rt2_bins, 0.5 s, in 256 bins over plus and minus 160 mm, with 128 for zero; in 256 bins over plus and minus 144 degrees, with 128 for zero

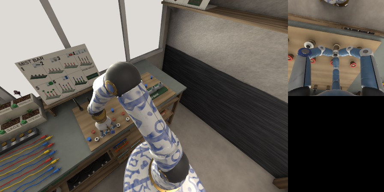R 396 243 804, 1 1 -100, 2 100 1, 18, tips 0 -18 132, 14 8 132, -14 8 132. Base. Camera 13 125 1513, 62 -22 -75, -34 -94 0

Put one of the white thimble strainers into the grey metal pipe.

0 166 70 155 128 128 126 227 128 128 128 129 128 128 127 128 128 128 128 128
